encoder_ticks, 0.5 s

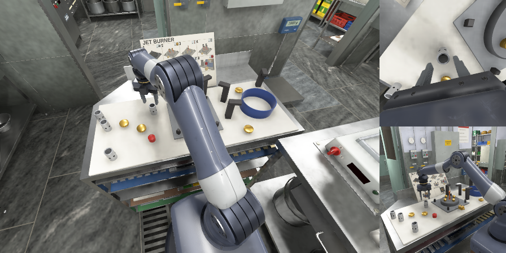R joints -18 54 48 0 78 41, 632 185 100, 0 0 -100, -40 -92 0, 53. Torso joints 479. Base. Head -14 52. Camera 15 136 647, 60 -15 -79, -24 -97 0
1845,2662,2592,2051,2938,2519,53,479,0,0,2048,1889,2640

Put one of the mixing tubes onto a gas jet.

1848,2662,2600,2055,2928,2515,53,479,0,0,2048,1889,2640
